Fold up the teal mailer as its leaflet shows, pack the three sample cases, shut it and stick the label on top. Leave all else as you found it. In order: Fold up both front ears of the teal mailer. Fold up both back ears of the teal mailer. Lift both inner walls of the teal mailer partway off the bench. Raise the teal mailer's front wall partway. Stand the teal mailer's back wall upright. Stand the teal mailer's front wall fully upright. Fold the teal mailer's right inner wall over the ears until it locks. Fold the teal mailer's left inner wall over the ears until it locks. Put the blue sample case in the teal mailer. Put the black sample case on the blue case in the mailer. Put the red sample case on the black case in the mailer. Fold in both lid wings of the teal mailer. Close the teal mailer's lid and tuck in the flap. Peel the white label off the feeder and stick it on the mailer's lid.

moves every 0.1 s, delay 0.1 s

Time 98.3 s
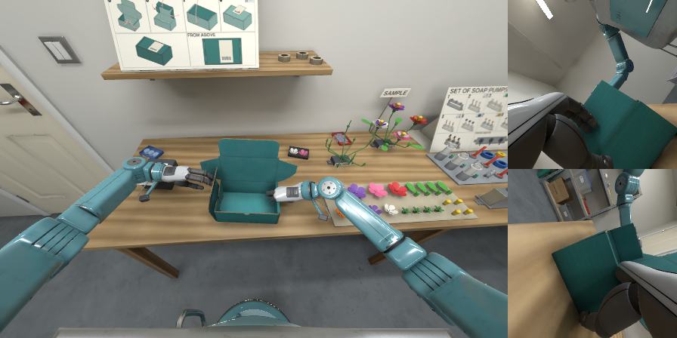C548 R520641340473586543404475491008t514535623i521558624m505558624e591599264 L461620339572568510431571514048t515485624i521422625m504422625e403586275 E500548

hold
L504502500
Li500498500
Li500497500
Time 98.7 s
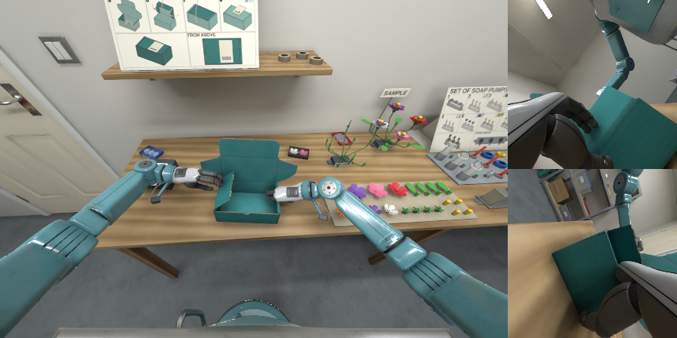C548 R520641340473586543404475491008t514535623i521558624m505558624e591599264 L465621339572568510431571514047t515485624i521424625m505422625e404587275 E500548

L501502501
L505504500500500501500e499498501
L510506500500500502500i500496501
L512506499500499506500
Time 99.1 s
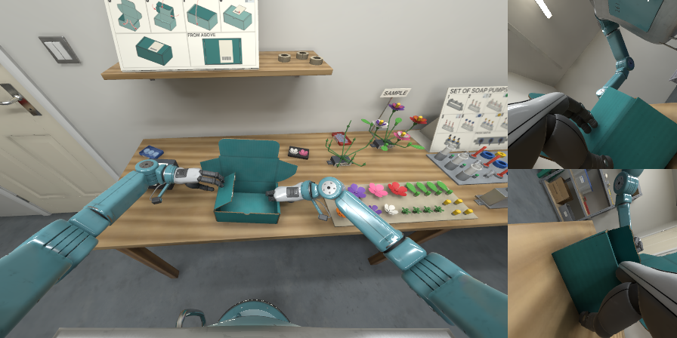C548 R520641340473586543404475491008t514535623i521558624m505558624e591599264 L466622339572569510430570514048t515485624i521422625m505422625e404587275 E500548

L512506500500498509500
L510507500500498510500
L510508499500498510500
L507508498502498511500i500501500
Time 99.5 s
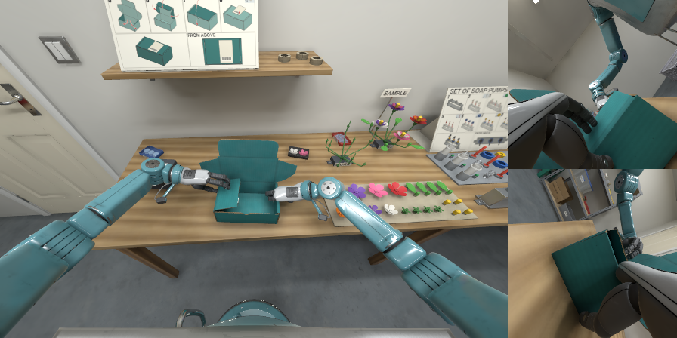C548 R520641340474586543404475491008t514535623i521558624m505558624e591599264 L470625339562578512421561512050t515485624i521419626m505422625e403586274 E500548

L504508496504498512500
L504507497504497514500i501500500
L505505500503497514500t501494500i500503500m500501500
L505504502502497515500t501492499i500504499m500502499
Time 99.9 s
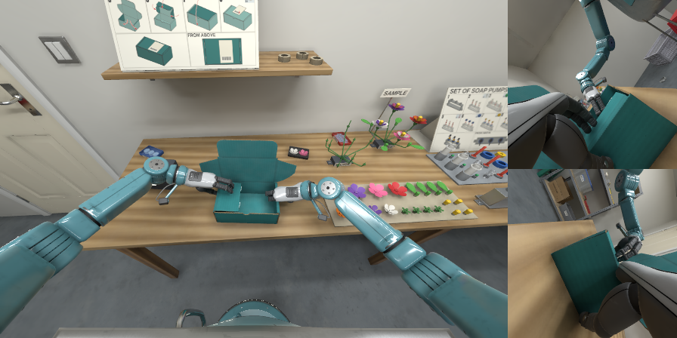C548 R520641340474586543403475491008t514534623i521558624m505558624e591599264 L471627338545587518411544512050t515485624i521420626m505422625e398584273 E500548

L505506502501497516500
L505508502501497515500i500504499m500502500
L505509502501497512500t500496500i500502500e499490509
L504511501500497511500t500497500i500500501m500500501
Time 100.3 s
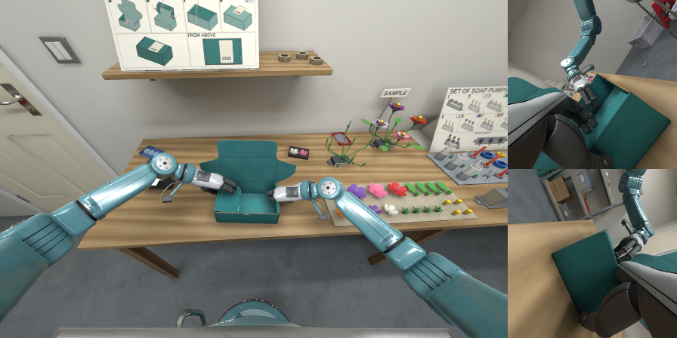C548 R520641340474586543403475491008t514534623i521558624m505558624e591599264 L472630338525594521403524508045t515483624i521423625m505424625e397580276 E500548

L504512501500498510500t500498500i500498500
L504512501500498508500i500499500
L503511501500498507500t500499500m500499500
L501508501t501498500
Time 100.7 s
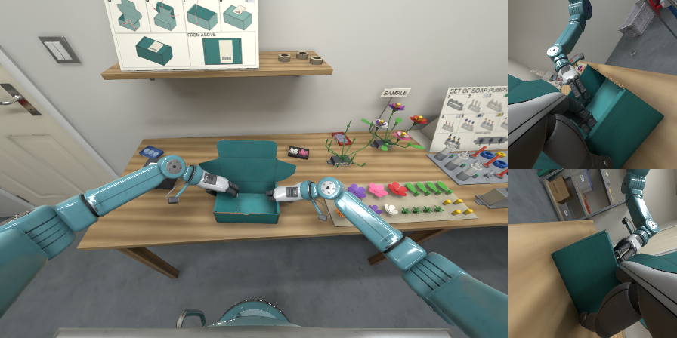C548 R520641340474586543403475491008t514534623i521558624m505558624e591599264 L473634338513597522401512505048t515485624i521421625m505423625e398578278 E500548

L501504501500500502500i500499500
Lt501498500
hold
L500501501499500500500t500497500i500501500
Lt500496500i500502500
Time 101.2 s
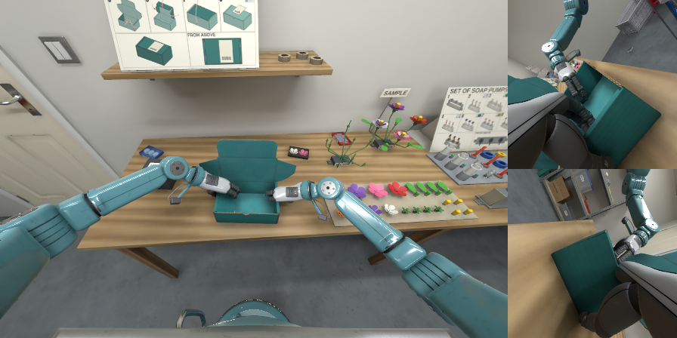C548 R520641340474586543403475491008t514534623i521558624m505558624e591599264 L473635338511597522401510505049t515485624i521420625m505422625e399578279 E500548

Lm500501500
Lt501488498i500507499m500504499
L499502501t501483497i500510499m500506499
L497502501t502482497i500511499m500506499
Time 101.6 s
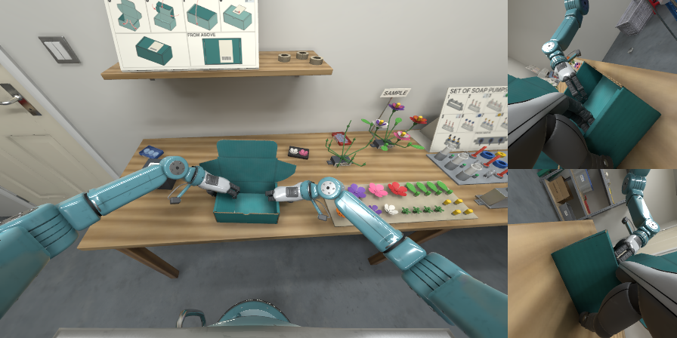C548 R520641340474586543403475491008t514534623i521558624m505558624e591599264 L472635338511597522401510505044t515483624i521422625m505424625e398578279 E500548

L497502500t502482497i500510499m500505499
L498501500t502482497i500509499m500505499
L498501500t502482496i500509498m500505499
L498501500t502482495i499510498m500505499
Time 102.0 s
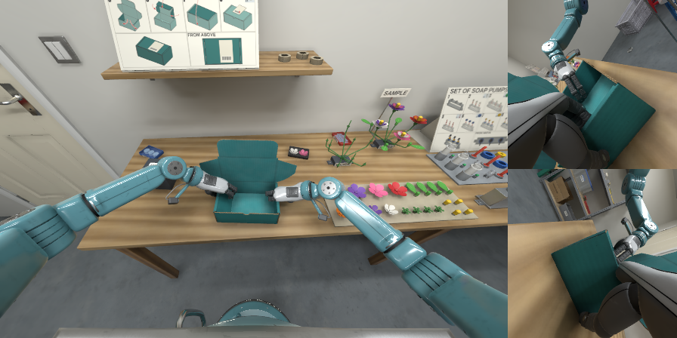C548 R520641340474586543404475491008t514534623i521558624m505558624e591599264 L470635339511597522401510504028t515474623i521431624m505431624e398578278 E500548

L498502500500499500500t502481495i499510498m500505499
L499502500t503482495i500509498m500505499
L499501500t503482495i500510498m500505500
L498501500t503481494i500512497m500506499
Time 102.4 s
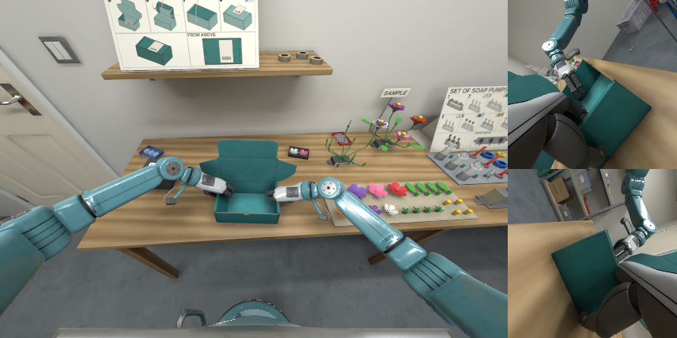C548 R520641340474586543404475491008t514535623i521558624m505558624e591599264 L469636338510597522401510503019t514469623i521434624m505435623e397578277 E500548

L497502500t503480493i499514496m500507498
L496502500t503478492i499515495m500509497
L495502500t504478492i499516495m500509497
L495502501500499500500t504477492m500510497
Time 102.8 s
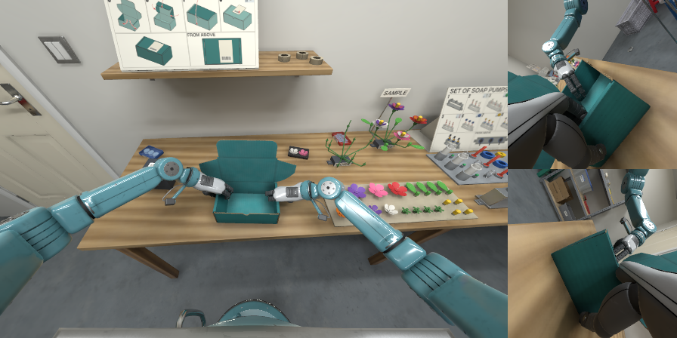C548 R520641340474586543404475491008t514535623i521558624m505558624e591599264 L468636338511597522401510504017t514467623i520435624m504435624e396578277 E500548

Lt504477491i500518494
hold
Lt504476490i500520493m500512495
hold
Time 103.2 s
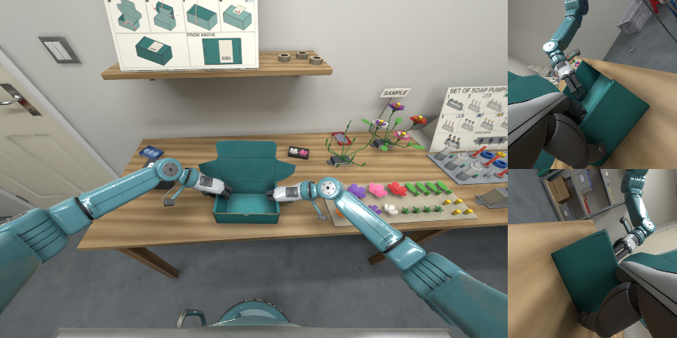C548 R520641340474586543403475491008t514535623i521558624m505558624e591599264 L468636338511597522401511503017t515466623i521434625m504435625e396578276 E500548

Lt504474489i499521493m501513495
hold
Lt504473488i499520493
Lt503478491i499517495m500511496
Lt502484494i499512496m500509496
L496506502505500498500t502489496i499509497m500507497
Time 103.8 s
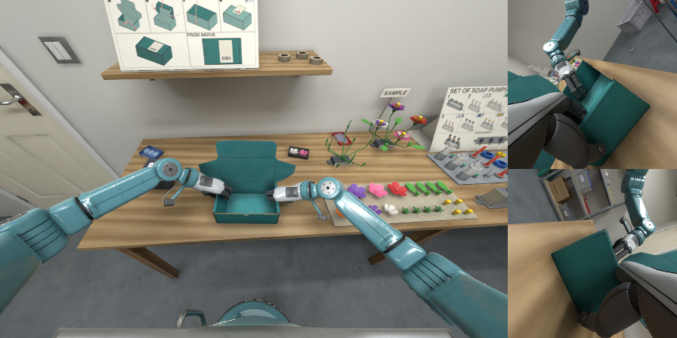C548 R520641340474586543403475491008t514535623i521558624m505558624e591599264 L468636338511597522401511503016t515466623i521434625m505435624e396578276 E500548

L495511503512501494500t501492498i500508498
L494513504513501493500t501494498i500506499m500506498
L494515505511501493500t501496499i500505499
L494516505509502493500t501497499m500506498
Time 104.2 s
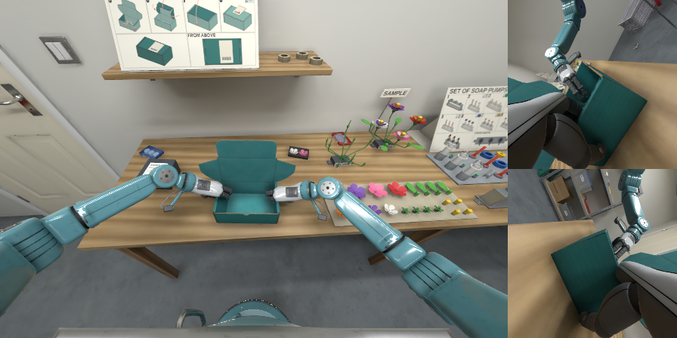C548 R520641341474586543403475491008t514535623i521558624m505558624e591599264 L468637339521591535402519507018t515467623i521433625m505434624e394582271 E500548

L494515504508502494500t500497500i500505499m500506499
L494514504505501496500t500498500m500506499
L495513504
L495512503501500501500m500507498
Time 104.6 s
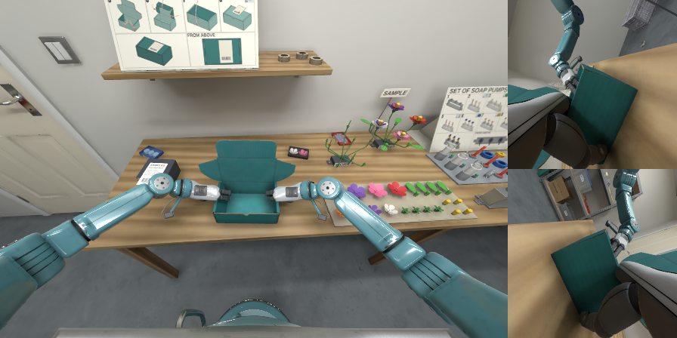C548 R520641340474586543403475491008t514535623i521558624m505558624e591599264 L468640340530585543405527512022t515468624i521430626m505432625e395586267 E500548

L495512502
L495513502m500507498
L495513502
Lt501495499m500506499
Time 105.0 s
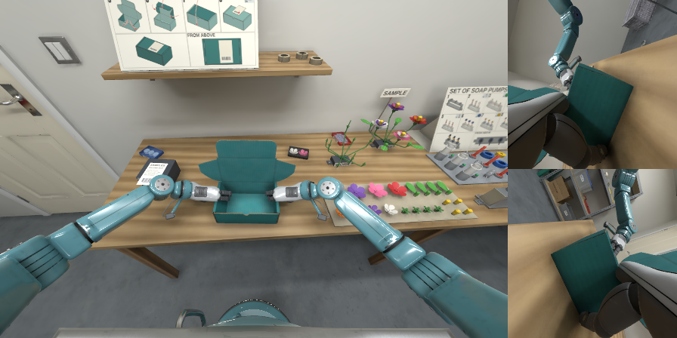C548 R520641340474586543403475491008t514535623i521558624m505558624e591599264 L468641340530585544405527513024t515469624i521429626m504431625e396587267 E500548

hold
hold
L496507501497499504500
L496502500495497507500
L497498500494497508500
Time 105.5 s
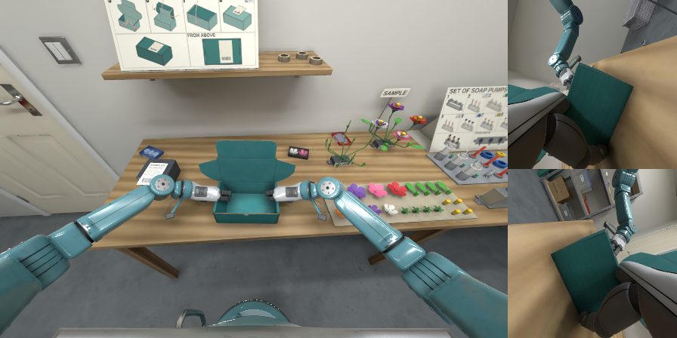C548 R520641340474586543403475491008t514535623i521558624m505558624e591599264 L468641340528587542404525511024t515468624i521429626m504431626e395585268 E500548

L497494500494497507500e494484510
L497495501496498505500
hold
Rt501502500 L496500502500499501500
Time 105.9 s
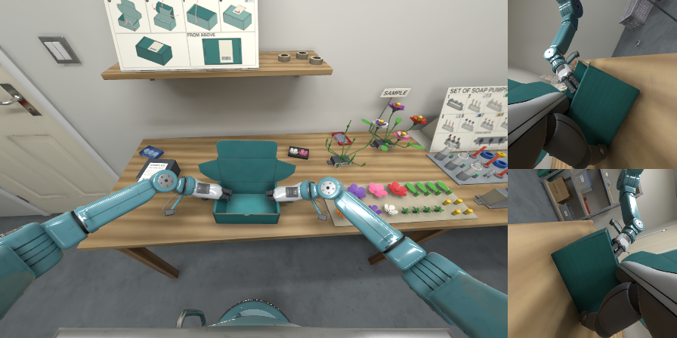C548 R520641340474586543404475491007t514536623i521558624m505559624e591599264 L468639339520591536402518507023t515469624i521429626m504431626e394581271 E500548

hold
hold
Rt501503499 L496501501t501486495i499514496m500509497
L497502500t502473488i499523492m500514495
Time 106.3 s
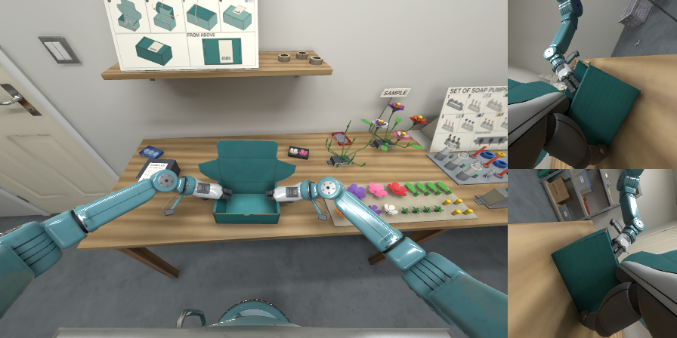C548 R520641340473586543404475491007t514536623i521558624m505559624e591599264 L468639339519591537402518507022t515468624i521430626m504431626e393581271 E500548

Lt504464482i499529489m501517493
Lm501515494
L499500501t505467483i499520492m500511496
Rt501504499m500499500 Lm500509497
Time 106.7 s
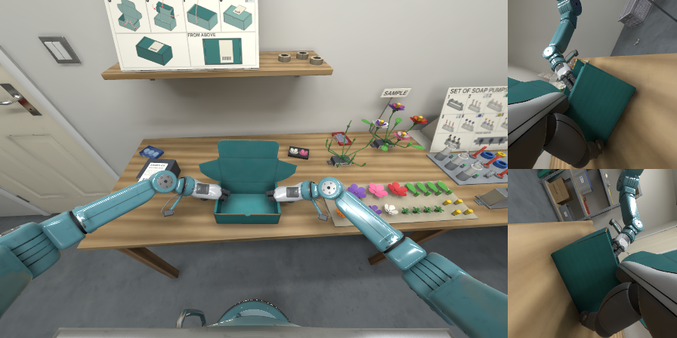C548 R520641340473586543404475491008t514536623i521558624m505559624e591599264 L467640339518591537402517506003t515460621i520442623m504441623e393581271 E500548

Li499517493
Lm501510496
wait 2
L501502502503501496500t504474487i501515494m500509496
L500504502506502493500t503481491i501511496m500507497
L500506502506503493500t502487495i501506498m499504498
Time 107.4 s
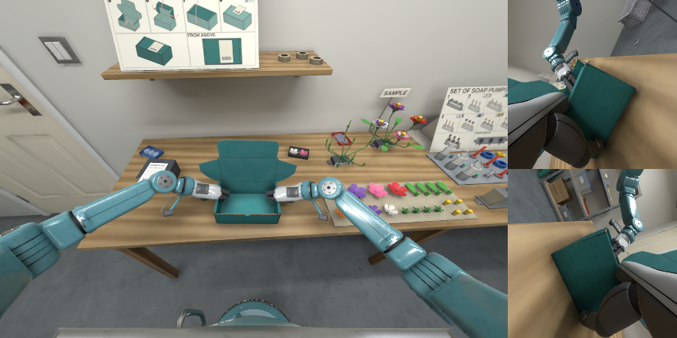C548 R520641340473586543404475491007t514536623i521558624m505558624e591599264 L467640339521590539402520507004t515460621i520442623m505441623e393583269 E500548

L500505502506503494500t500492498i501502500m499503499
L500505501t499494498i501499500m500501499
L499508501502502497500t497495498i500498501
L499509501t497495498i500497501m500499500
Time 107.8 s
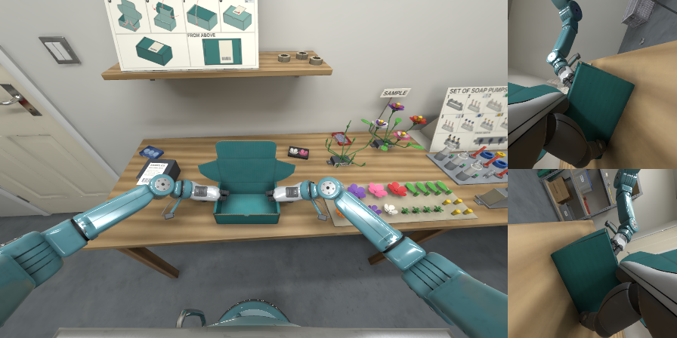C548 R520641340474586543404475491008t514535623i521558624m505558624e591599264 L467641340526586543404524510007t517463623i521441623m504442623e394585268 E500548

L499510500t497496499
L498512500t497496499
L498513500t498496499m500499501
Lt501496499i500502499
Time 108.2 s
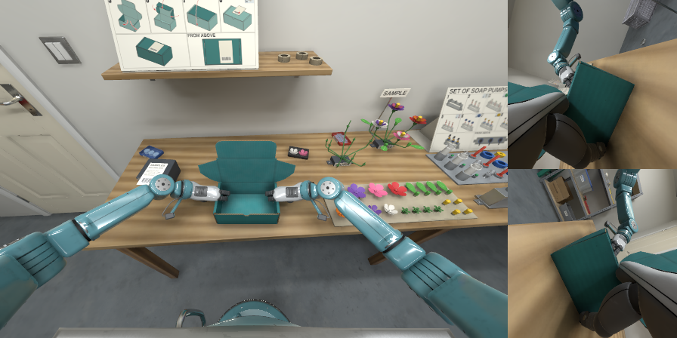C548 R520641340474586543403475491008t514535623i521558624m505558624e591599264 L467641340528586542404526510011t514465623i521438625m504441623e395585268 E500548

Lm500499501
hold
hold
R502508500t501502500 L498510499502501500500t501498500
R501506500501498499500t501500500i500501500 L498507499t499500500i500499500
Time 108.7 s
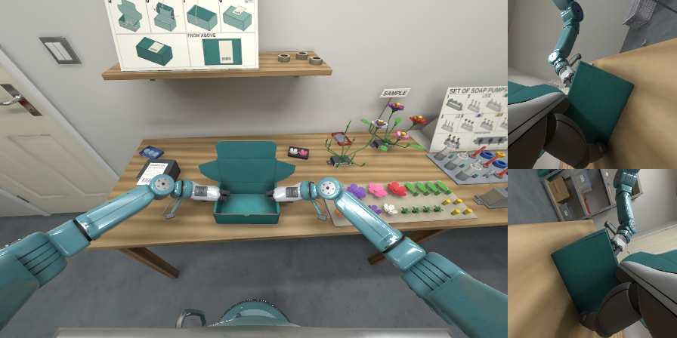C548 R520641340474587543403476491008t514535623i521558624m505558624e591599264 L467641340527586542404526510011t515465623i521439624m504440624e395585268 E500548

R501503500501498498500t500499500m500501500 L498505500501501501500t500501500m500499500
R501501500t500498500i500502500m500502500 L498503500t500502500i500498500m500498500
R501499501501498499500t500498500i500502500m500503500 L499501500501500501500t500502500i500497500m500497500
R501496501500499499500t500497500i500503500m500503500 L499497499500500502500t500503500i500497500m500497500
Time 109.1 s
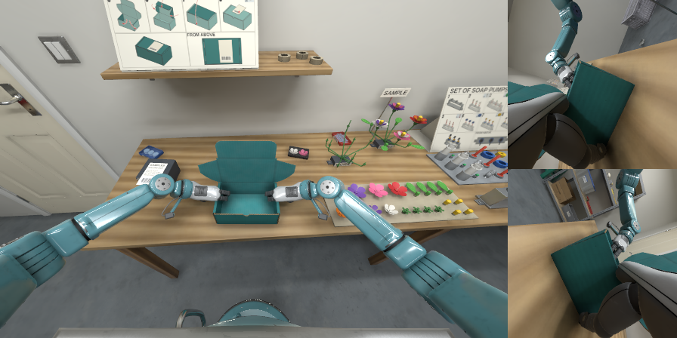C548 R520641340475587542403478489012t514533623i521560624m505560624e591598264 L467641340526587542403524510015t514467623i521437624m504438624e394585268 E500548

R500488499497500497500t500491501i500511501m500510501 L499489498498499503500t500510500i500489501m500490500
R499480497495501496500t500488501i500516501m500513501 L500480497495498504500t501511501i500486502m500489501
R499476496494502495500t501490501i500510501 L500476497494498505500t501509501i500491501
R499475496493502495500 L501475496493498505500t500505501i500499501e492480511
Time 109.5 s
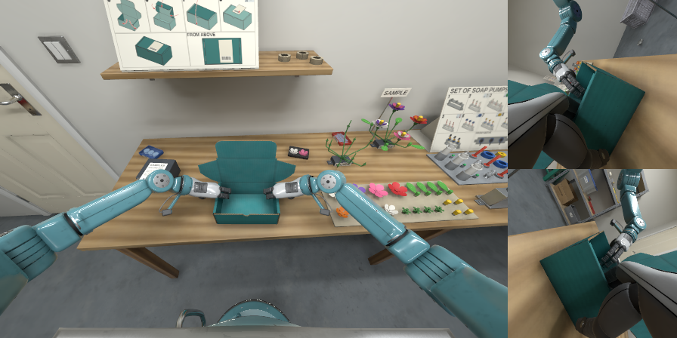C548 R520634339481591537402482492036t515522624i521574625m504572625e593595267 L467634338520591538402519506037t515478624i521424625m504427625e391579270 E500548

R499471495493501496500 L500471494493499503500i500502500
R500467491493501498500t500498500 L499467491493499502500t500502500
R505466487493502499500t500499500 L494467487493498501500
R512469483493504499500 L488470483493497501500
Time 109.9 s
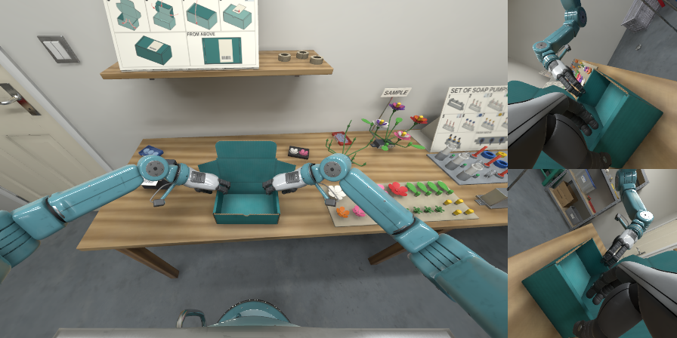C548 R521620334485595529401486496039t515520625i521574625m504574625e596591271 L466621334516594529401516502040t515481624i521426625m504426625e387571272 E500548

R523478478494506499500 L477478478494494500500
R533487474495509500500 L467487474495491500500
R538493472495511501500 L462493472495490500500
R539494472496511501500 L461495471495490499500
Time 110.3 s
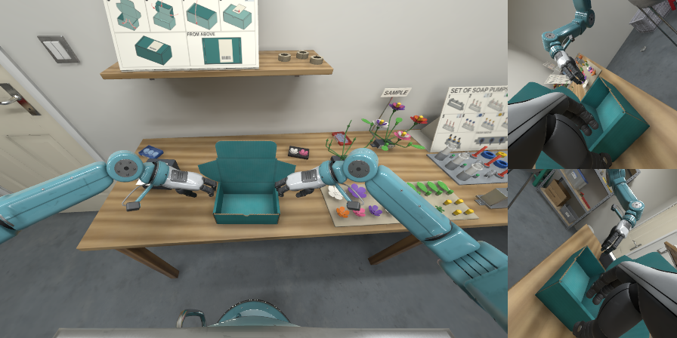C548 R533614324489597523401486509039t515520625i521574625m504574625e608587262 L453614324512596523402515490040t515481624i521426625m504426625e376563261 E500548

R539494472496510500500 L461495472496489499500
R536494473496509500500 L464494474497490500500
R523496483498506500500 L477496483498494500500
hold
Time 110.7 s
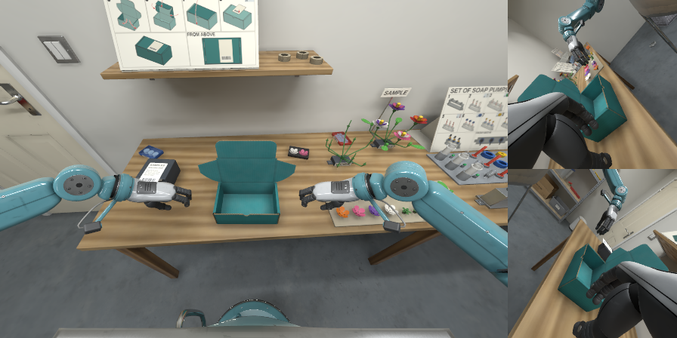C548 R547611314491597521403486522039t515519625i521574625m504574625e621579249 L439612314510597521404515476040t515481624i521426625m504426625e368553246 E500548

L499501501499500500500
R500501501499500500500
hold
hold
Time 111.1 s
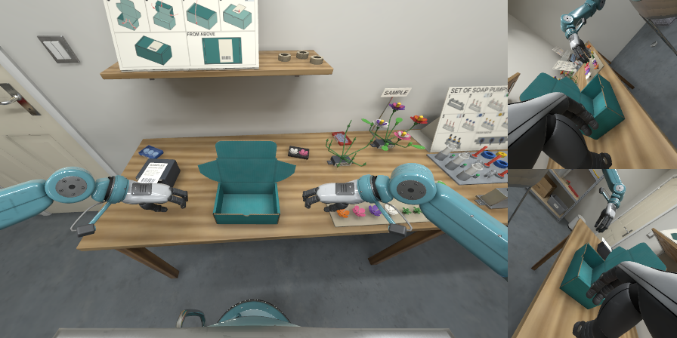C548 R547611314491598520404486522039t515519625i521574625m504574625e621579249 L439612313510597520404515476040t515481624i521426625m504426625e368553246 E500548

hold
hold
R500500500
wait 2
B501503498
B503513493
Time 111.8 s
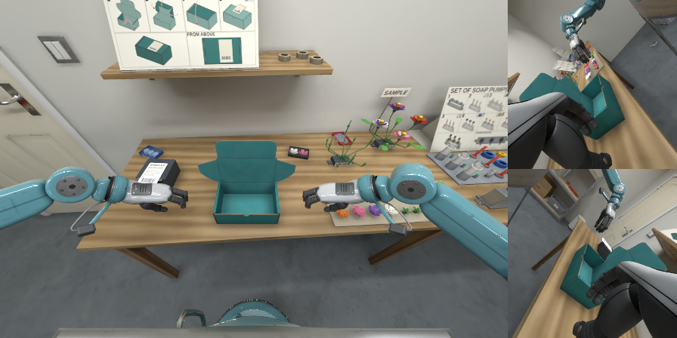C548 R547611314491598520403486522039t515519625i521574625m504574625e621579249 L439612313510597520404515476040t515481624i521426625m504426625e367553246 E500548

B506527485
R498499500 B510540477
B513549472
B515555468
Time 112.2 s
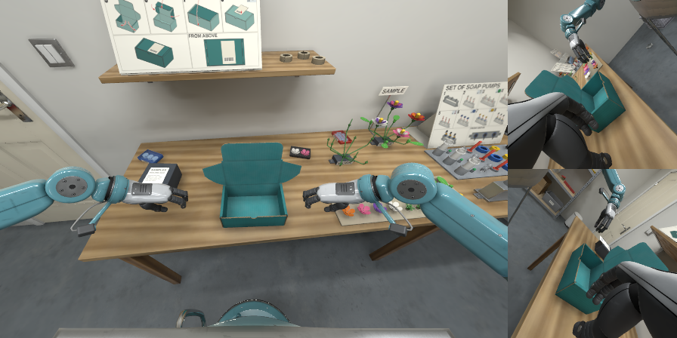C548 R547611314491598520403486522039t515519625i521574625m504574625e621579249 L439612313510597520404515476040t515481624i521426625m504426625e368553246 E500548

B515557467
B515556467
B513551470
B511543475
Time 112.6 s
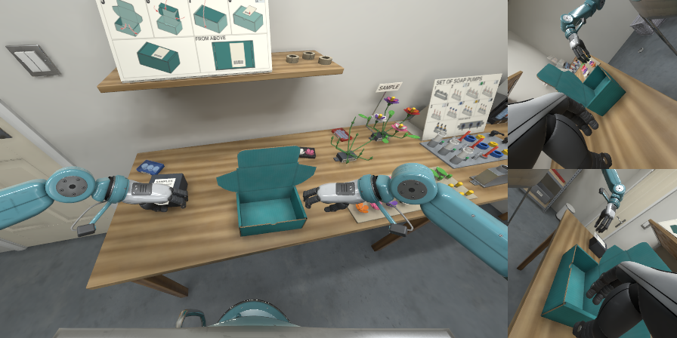C548 R548611314491598520403487522039t515519625i521574625m504574625e622579248 L439612313510597520404515476040t515481624i521426625m504426625e368553246 E500548

B508531482
B505518490
hold
hold
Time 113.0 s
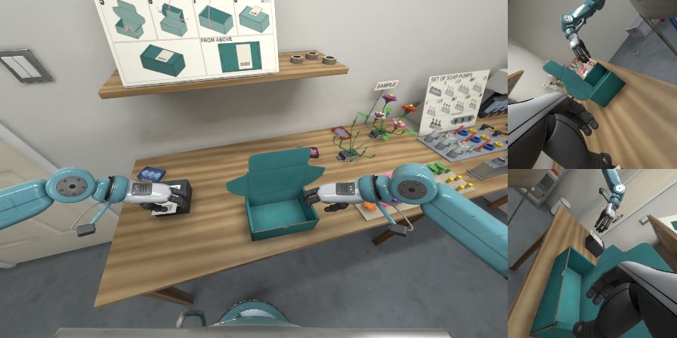C548 R548611314491598520403487522039t515519625i521574625m504574625e622579248 L439612313510597520404515476040t515481624i521426625m504426625e368553246 E500548

hold
hold
hold
hold
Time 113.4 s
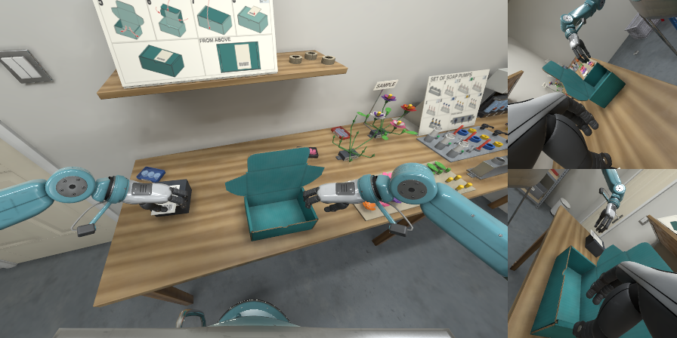C548 R547611314491598520403487522039t515519625i521574625m504574625e622579248 L439612313510597520404515476040t515481624i521426625m504426625e368553246 E500548

hold
R508500500 L489502512500493501500t500504500i500495500m500495500
R515499499 L478505525499486502500t500510500i500490500m500489500
R520499499 L472506531499483503500t500515500i500485500m500485500
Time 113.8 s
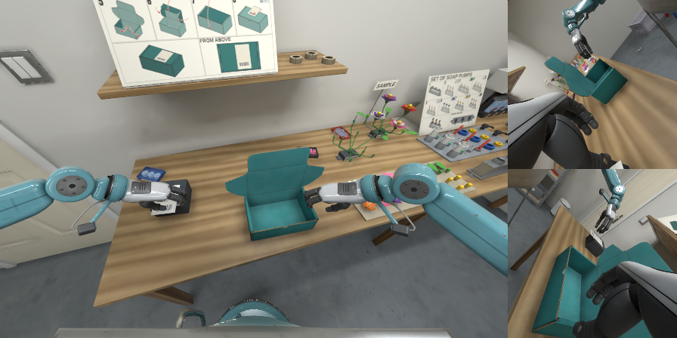C548 R551611314491598520403487522039t515519625i521574625m504574625e623577247 L435613318507598520407514467049t515485624i521421625m504421625e368553246 E500548

R519499499500499500500 L472506531500483503500t500517500i500483500m500483500
R519499499 L472506531500483503500t500517500i500484500m500484500
R519499499 L473506531500483503500
R520500499 L473506531499483503500
